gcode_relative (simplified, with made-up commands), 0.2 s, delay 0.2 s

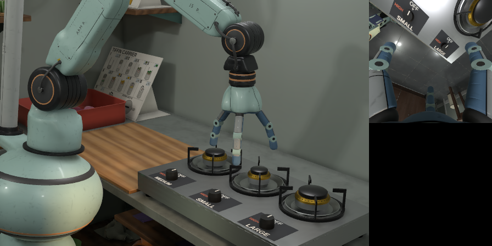R 197 -483 258, 0 -2 -100, 16 -99 2, 142, tips 0 -82 146, 71 41 147, -71 41 146. Base. Camera -638 -1339 673, 59 75 -29, 79 -61 1

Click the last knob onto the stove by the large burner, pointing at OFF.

G91 G1 X-0.9 Y2.3 Z-3.2
